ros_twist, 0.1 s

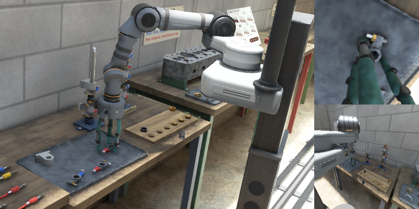R 485 150 24, 1 0 -100, -62 -79 -1, 56. Base. Camera -172 1478 812, 31 -87 -37, -92 -38 12

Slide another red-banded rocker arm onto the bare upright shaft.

twist: {linear: {x: 0.003, y: -0.001, z: 0.003}, angular: {x: 0.00, y: 0.00, z: 0.08}}
gripper: {position: 0.035}
cmd_vel: {linear: {x: 0.000, y: 0.000}, angular: {z: 0.00}}
